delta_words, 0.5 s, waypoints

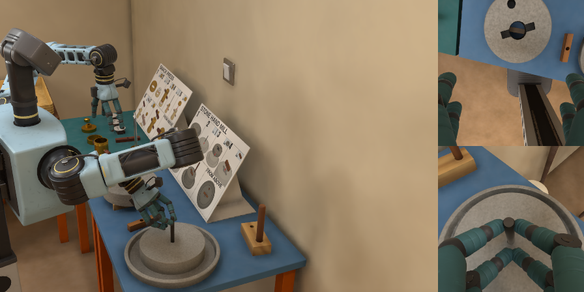R -125 887 1257, 66 71 -24, -34 0 -94, 6, tips 19 -13 131, 19 10 131, -19 7 130, -19 -4 130. L -351 696 1565, 0 100 0, 61 0 -79, 112, tips 19 66 131, 19 -66 131, -19 -66 131, -19 66 131. Base. Camera 1015, 2 45 89, 100 -3 0

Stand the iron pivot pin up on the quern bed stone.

R down 13 tipaway 0 close 6t500510497i500483492m500486493r500514492 L right 0 B500500500
